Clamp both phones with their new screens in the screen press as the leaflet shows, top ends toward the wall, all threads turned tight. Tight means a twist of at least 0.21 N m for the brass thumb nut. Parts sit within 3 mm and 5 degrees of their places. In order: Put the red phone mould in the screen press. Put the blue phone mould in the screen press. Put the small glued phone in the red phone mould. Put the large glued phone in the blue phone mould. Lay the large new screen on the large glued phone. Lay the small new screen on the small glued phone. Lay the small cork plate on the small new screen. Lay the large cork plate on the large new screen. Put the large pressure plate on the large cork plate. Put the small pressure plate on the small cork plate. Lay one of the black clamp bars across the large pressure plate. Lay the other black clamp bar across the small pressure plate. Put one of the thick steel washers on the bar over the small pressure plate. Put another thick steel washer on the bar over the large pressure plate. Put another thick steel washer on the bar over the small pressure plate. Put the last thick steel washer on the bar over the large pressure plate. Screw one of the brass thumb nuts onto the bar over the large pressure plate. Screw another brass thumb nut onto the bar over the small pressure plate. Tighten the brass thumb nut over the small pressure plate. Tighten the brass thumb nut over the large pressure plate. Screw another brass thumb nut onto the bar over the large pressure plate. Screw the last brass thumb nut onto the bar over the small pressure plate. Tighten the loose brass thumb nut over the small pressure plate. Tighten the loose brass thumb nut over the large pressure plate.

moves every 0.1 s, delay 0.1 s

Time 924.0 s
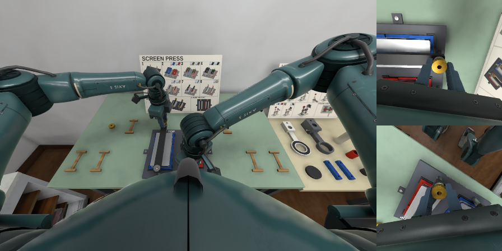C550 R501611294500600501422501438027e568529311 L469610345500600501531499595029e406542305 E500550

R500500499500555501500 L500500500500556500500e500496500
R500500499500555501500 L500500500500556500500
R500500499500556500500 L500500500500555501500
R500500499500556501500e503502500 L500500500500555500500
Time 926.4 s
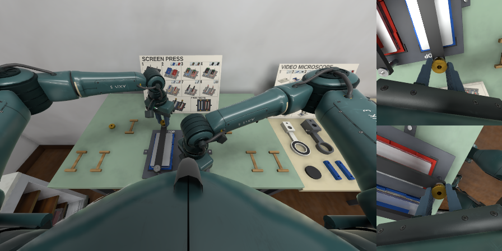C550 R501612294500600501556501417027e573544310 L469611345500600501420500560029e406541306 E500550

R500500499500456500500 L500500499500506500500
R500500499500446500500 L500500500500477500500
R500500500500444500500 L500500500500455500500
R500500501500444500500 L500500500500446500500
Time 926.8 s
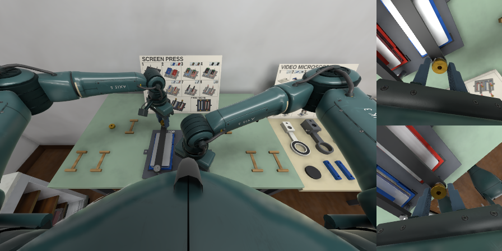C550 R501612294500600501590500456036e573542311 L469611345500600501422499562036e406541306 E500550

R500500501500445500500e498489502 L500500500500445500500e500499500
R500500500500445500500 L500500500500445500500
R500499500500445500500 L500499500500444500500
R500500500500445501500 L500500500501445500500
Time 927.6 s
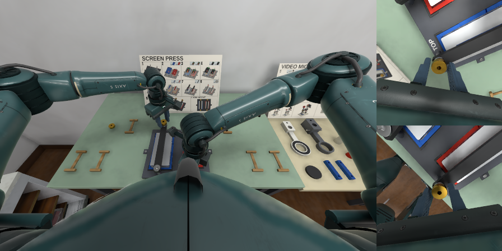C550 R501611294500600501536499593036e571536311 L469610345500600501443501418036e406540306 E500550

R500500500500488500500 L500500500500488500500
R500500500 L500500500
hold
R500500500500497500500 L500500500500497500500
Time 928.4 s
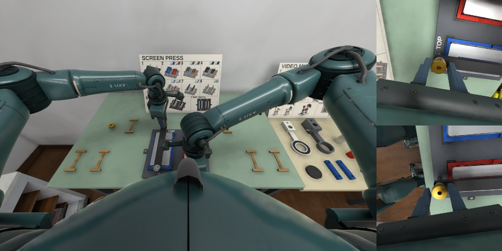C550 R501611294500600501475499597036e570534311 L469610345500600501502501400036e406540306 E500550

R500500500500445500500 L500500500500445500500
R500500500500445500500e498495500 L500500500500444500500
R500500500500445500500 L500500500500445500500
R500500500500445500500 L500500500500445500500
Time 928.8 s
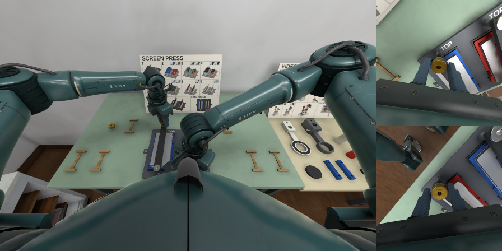C550 R501611294500600501412500548036e569531311 L469610345500600501574500433036e406541306 E500550

R500500500500445500500e499494500 L500501500500445500500
R500500500500444500500 L500500500500445500500
R500500500500445500500 L500500500500445500500
R500500500500446500500 L500500500500445500500
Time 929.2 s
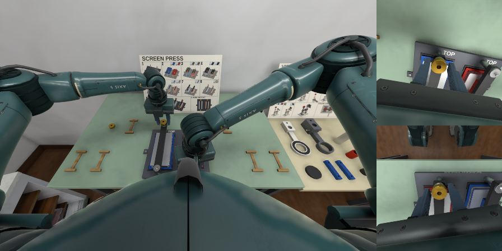C550 R501611294500600501405500468036e569530311 L469611345500600501600500508036e406541306 E500550

R500500500500445500500 L500500500500445500500
R500500500500444500500e497493500 L500500500500445500500e499498501
R500500500500445500500 L500500500500445500500
R500500500500449500484 L500499500500445500500
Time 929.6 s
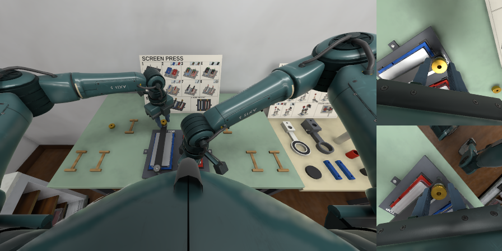C550 R501611294499600501459500409036e568528311 L469611345500600501562499579036e406542306 E500550

R501500500500469500500 L500500500500445500500
R500500500501494500500 L500500500500449500484
R500500499500523500500 L500500500500470500500
R500500499500545500500 L500500500500494500500
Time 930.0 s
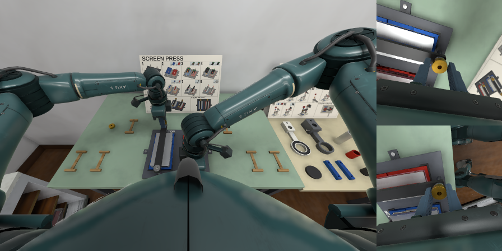C550 R501611294499600501503501400027e568527311 L469611345500600501487499599036e406542305 E500550

R500500499500554500492e500502500 L500500499500523500500
R500500500500556500500 L500500499500545500500
R500500500500556500500 L500500499500554501500e500496500
R500500500500556500500 L500500499500555501500
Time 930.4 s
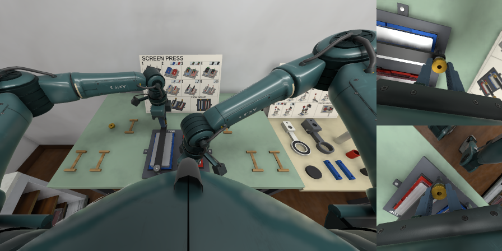C550 R501611294500600501436501423027e568528311 L469610345500600501512499599029e406542305 E500550

R500500500500555500500 L500500500500555500500
R500500500500555500500 L500500500500556500500
R500500500500555500500e501503500 L500500500500555500500
R500500500500556501500 L500500500500556500500
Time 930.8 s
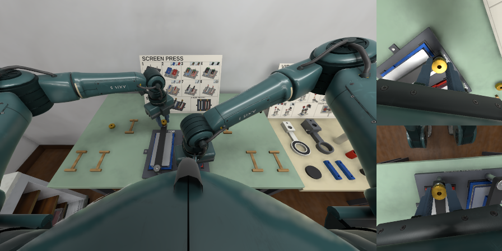C550 R501612294500600501400500495027e569531311 L469611345500600501581499559029e406542306 E500550

R500500500500555501500 L500500500500555501500e500497500
R500500500500555501500 L500500500500555501500
R500500500500556501500 L500500500500555500500
R500500500500555501500e503502500 L501500500500555500500
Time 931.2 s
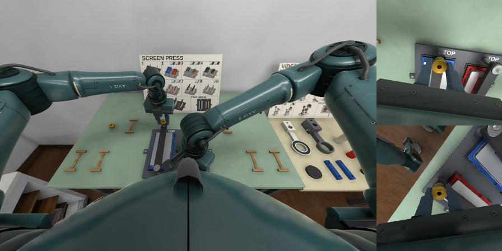C550 R501611294500600501429499570027e570532311 L469610345500600501598500481029e406541306 E500550

R500500500500555501500 L501500500500556500500
R500500499500555500500 L501500500500556500500
R500500499500556500500 L501500500500556500500
R500500499500556501500 L501500500500556500500
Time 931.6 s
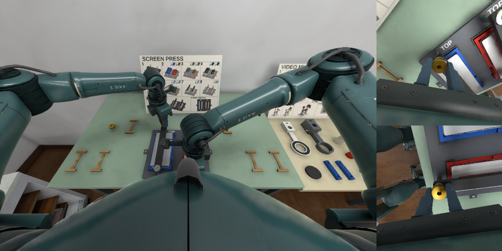C550 R501612294500600501502499600027e570535311 L468611345500600501553501415029e406541306 E500550

R500500499500556501500e501504499 L501500500500555500500
R500500499500555500500 L501500499500555500500e500497500
R500500499500555500500 L501500499500556500500
R500500499500555500500 L501500499500556500500
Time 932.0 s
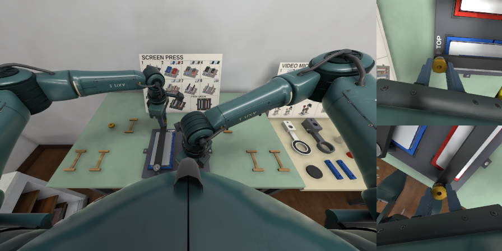C550 R501611294500600501575500566027e571536311 L468610345500600501474501403029e406540305 E500550

R500500499500556500500 L501500499500556500500
R500500499500555500500 L501500499500555500500
R500500499500555500500 L501500499500555500500
R500500499500556500500 L501500499500556500500
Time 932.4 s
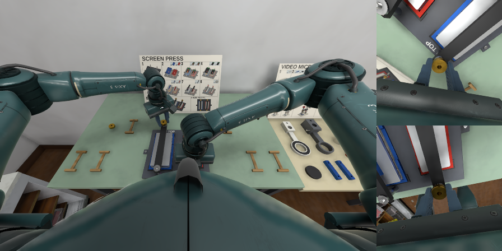C550 R501612294500600501599500490027e572540311 L468611346500600501411501453029e406541305 E500550

R500500499500556500500 L501500498499556500500
R500500499500552500510e502506499 L501500498500556501500e501498502
R499500499500531500509 L500500498500555501500
R499500499500509500500 L500500498499551500500
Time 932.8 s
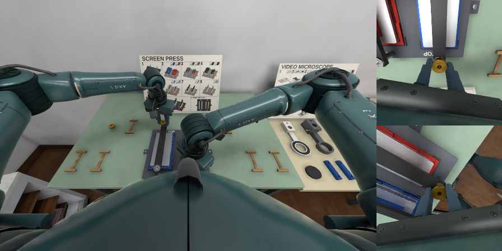C550 R501612294500600501556501417027e573544310 L469611346500600501410500543029e406541306 E500550

L500500499499533500500
hold
L500500499500502500500
R501500500500499500500
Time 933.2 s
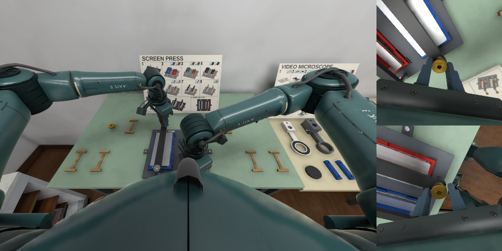C550 R501612294500600501554501416036e573544310 L469611346500600501433499575029e406541306 E500550

hold
hold
hold
R500500500500477500500 L500500499500498500510
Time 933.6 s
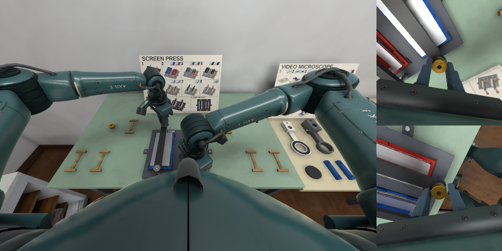C550 R501612294500600501555501416036e573544310 L469611346500600501434499575029e406541306 E500550

R500500500500454500500 L500500499500493500507
R500500500500446500500 L500500499500475500500
R499499500500445500500e497491501 L499500500500456500500
R500499500500445500500 L500500500500446500500
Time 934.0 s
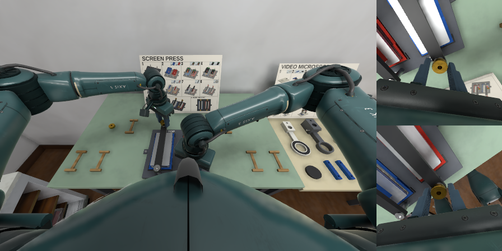C550 R501612294500600501594500465036e573542310 L469611345500600501417500555036e406541306 E500550

R500500500500445500500 L500500500500445500500
R500501500500445501500 L500501500500444500500e500499500
R500500501500445500500 L500500501500444500500
R500500500500445500500e497490500 L500499500500445500500
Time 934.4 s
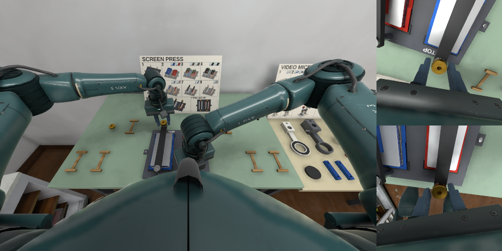C550 R501612294500600501584500554036e572539311 L469612345500600501406500467036e406541306 E500550

R500500500500444500500 L500500500500445499500
R500499500500445500500 L500500500500445499500e498499499
R500500500500445500500 L500500500500445500500
R500500500500444500500 L500500500500444500500
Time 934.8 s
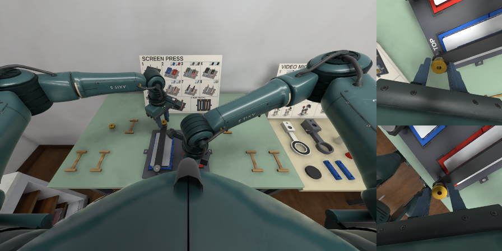C550 R501612294500600501528500596036e571536311 L469611345500600501451501413036e406541306 E500550

R500500500500445500500 L500500500500445500500
R500500500500445500500 L500500500500445500500
R500500500500445500500 L500500500500444500500
R500500500500445500500e498492500 L500500500500444500500e500498500
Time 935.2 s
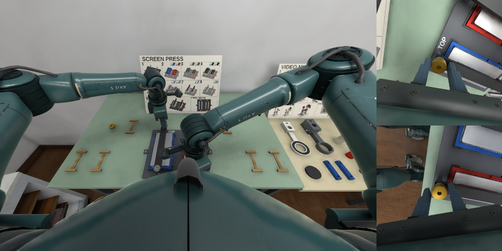C550 R501612294500600501440499580036e570534311 L469611345500600501541501409036e406542306 E500550

R500500500500445500500 L500500500500445500500
R500500500500445500500 L500500500500445500500
R500500500500445500500 L500500500500445500500
R500500500500445500500 L500500500500444500500
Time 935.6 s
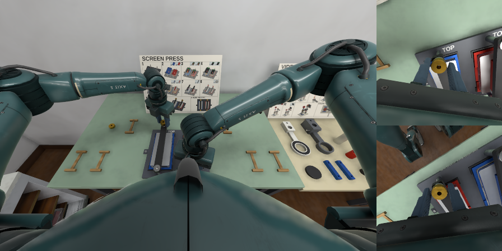C550 R501612294500600501402499520036e569531311 L469611345500600501591500458036e406541306 E500550

R500500500500445500500 L500500500500445500500
R501500500500445500500e498493500 L500500500500445500500e499498501
R500500500500445500500 L500500500500444500500
R500500500500444500500 L500500500500444500500
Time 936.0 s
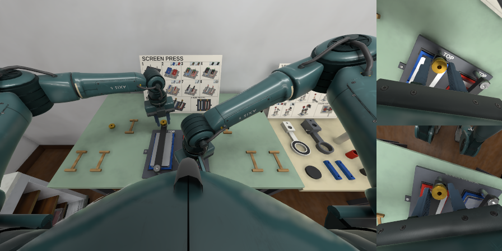C550 R501612294499600501418500442036e569529311 L469611345500600501592500538036e406542306 E500550

R500500500500445500500 L500500500500445500500
R500500500500445500500 L500500500500445500500
R500500500500448500484 L500500500500444500500
R500500500501469500500 L500500500500445500500
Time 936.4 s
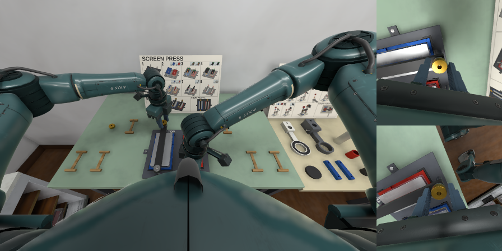C550 R501612294499600500486500401036e568528311 L469611345500600501534499594036e406542305 E500550

R500500500501494500500e498496500 L500500500500449500485e501498502
R500500499500523500500 L500500500500469500500
R500500499500545500500 L500500500500494500500
R500500499500554500500 L500500499500523500500
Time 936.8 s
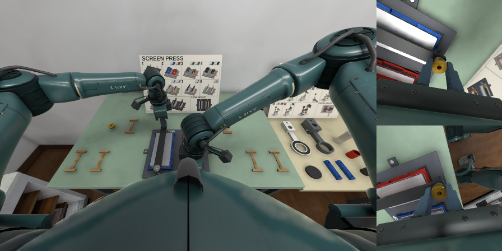C550 R501611294500600501471501404028e568527311 L469611345500600501479499598027e406542305 E500550

R500500499499556500500e500503500 L500500499500545500500
R500500500499555500500 L500500499500554500492
R500500500500555500500 L500500499500555500500
R500500500500555501500 L500500499500556501500
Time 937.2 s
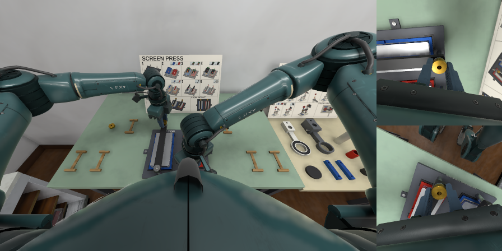C550 R501612294500600501410500457028e568529311 L469611345500600501549499587027e406542305 E500550

R500500500500556501500 L500500499500556501500
R500500500500556500500e501504500 L500500499500556501500
R500500500500556500500 L500500499500557500500
R500500500500556500500 L500500499500557500500e500496500
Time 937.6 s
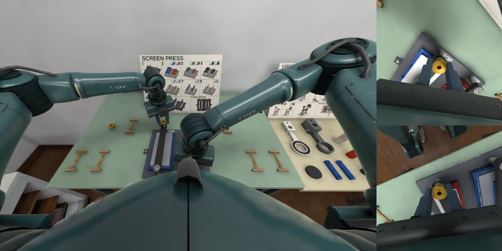C550 R501611294500600501404500527028e569530311 L469611345500600501594499533027e406542305 E500550

R500500500500555500500 L500500499500555501500
R500500500500555500500 L500500499500556501500
R500500500500555501500 L500500499500556501500
R500500499500556501500e501504499 L500500499500556501500
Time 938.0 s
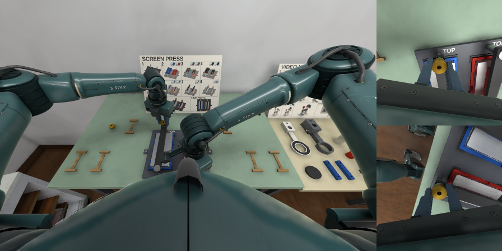C550 R501612294500600501464499593028e570534311 L469611345500600501583500444027e406542305 E500550

R500500499500555500500 L500500499500555501500e500498500
R500500499500555500500 L500500499500556501500
R500500499500551500500 L501500499500552501500
R500500499500533500500 L501500499500533501500
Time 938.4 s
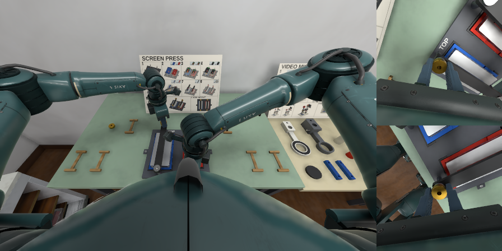C550 R501612294500600501542499591028e571535311 L469611345500600501517501401027e406541306 E500550

R500500499500512500500
L501500499500502500500
hold
hold
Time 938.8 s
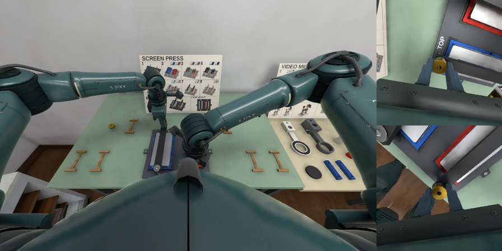C550 R501612294500600501552499586028e571536311 L469611345500600501507501400027e406541306 E500550

R500500499500522500500 L501500499500522500500
R500500499500545500500 L501500499500545500500
R500500499500553500500 L501500499500554500500
R500500499500554500500e502505500 L501500499500555500500
